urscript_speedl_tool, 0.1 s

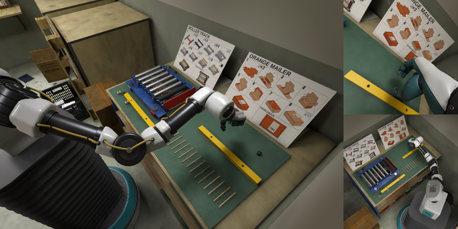R 202 611 496, 0 100 0, 79 0 62, 34, tips 15 22 124, 24 71 126, 6 71 126, -10 40 66, -21 39 60. Base. Camera 757, -5 73 68, 100 6 0

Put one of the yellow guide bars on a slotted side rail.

speedl(in_tool([-0.003, -0.003, -0.001, 0.00, 0.00, 0.00]), a=5)
rq_move(166)
set_thumb([0.000, 0.000, 0.000])
set_index([0.000, 0.000, 0.000])
set_middle([0.000, 0.000, 0.000])
set_ring([0.000, 0.000, 0.000])
set_little([0.000, 0.000, 0.000])
set_base([-0.004, -0.001, -0.19])
